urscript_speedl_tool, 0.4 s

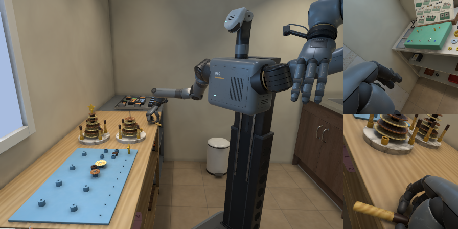R -128 594 1644, 19 96 -18, -81 5 -59, 7, tips 17 29 108, 25 61 109, 6 44 75, -13 40 67. L 331 120 573, 0 100 0, 53 0 85, 96, tips 17 13 122, 29 -106 123, 6 -107 125, -18 -107 121. Base. Camera 596, 0 30 95, 100 -1 0

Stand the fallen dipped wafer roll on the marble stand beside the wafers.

speedl(in_tool([-0.001, 0.000, 0.000, 0.00, 0.00, 0.00]), a=5) # right
rq_move(255) # right
set_thumb([0.000, 0.011, 0.000]) # right
set_index([-0.001, -0.015, 0.000]) # right
set_middle([0.000, 0.000, 0.000]) # right
set_ring([0.000, 0.000, 0.000]) # right
speedl(in_tool([0.000, 0.000, 0.000, 0.00, 0.00, 0.00]), a=5) # left
rq_move(0) # left
set_thumb([0.000, 0.000, 0.000]) # left
set_index([0.000, 0.000, 0.000]) # left
set_middle([0.000, 0.000, 0.000]) # left
set_ring([0.000, 0.000, 0.000]) # left
set_base([0.000, 0.000, 0.000])
